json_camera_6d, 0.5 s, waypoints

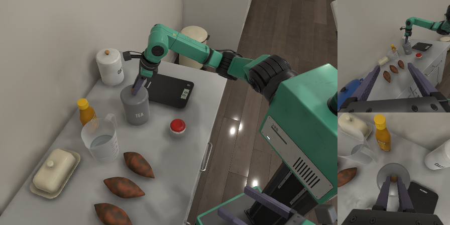R -131 -88 1027, -42 57 70, -4 -79 62, 19. L 142 185 553, -67 -32 68, 75 -30 60, 80. Camera 920, 0 -62 -79
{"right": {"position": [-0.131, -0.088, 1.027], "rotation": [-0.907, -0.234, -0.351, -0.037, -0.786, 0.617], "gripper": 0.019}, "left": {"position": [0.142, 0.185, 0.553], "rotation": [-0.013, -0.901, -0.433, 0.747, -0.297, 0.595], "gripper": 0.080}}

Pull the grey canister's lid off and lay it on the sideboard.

{"right": {"position": [-0.131, -0.110, 0.999], "rotation": [-0.906, -0.234, -0.352, -0.037, -0.786, 0.617], "gripper": 0.000}, "left": {"position": [0.142, 0.186, 0.553], "rotation": [-0.012, -0.901, -0.434, 0.746, -0.297, 0.596], "gripper": 0.080}}
